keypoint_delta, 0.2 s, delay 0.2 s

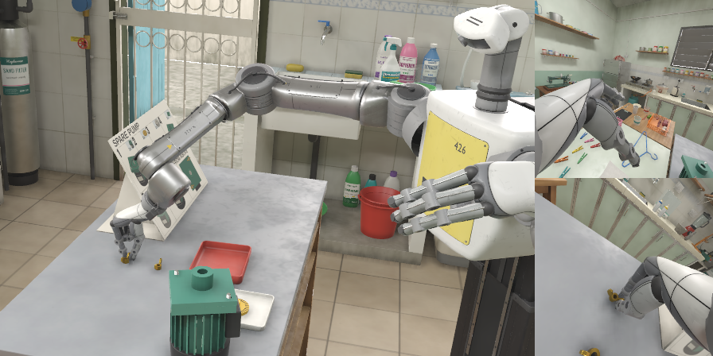R -296 801 1416, 0 100 0, -95 0 31, 0, tips 17 39 134, 18 57 136, 7 49 67, -11 46 60. L 220 328 733, -67 62 40, 69 32 65, 104, tips 9 10 133, 25 -112 135, 7 -113 135, -11 -113 131. Base. Camera 818, 2 38 93, 100 -6 0

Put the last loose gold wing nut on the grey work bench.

R499493500508501498493501503t498493500i499510499m500500502r500499503 L500500500 B500500500
